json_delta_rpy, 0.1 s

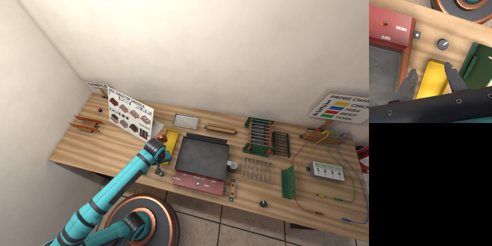R 454 -134 1007, 0 -1 -100, -57 82 -1, 52. Base. Camera 240 -417 1957, 46 24 -86, 35 -94 -7

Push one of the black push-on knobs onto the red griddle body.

{"arm": {"position": {"x": -6.5, "y": 4.9, "z": -14.5}, "rotation": {"roll": 0.2, "pitch": 0.1, "yaw": -2.6}}}
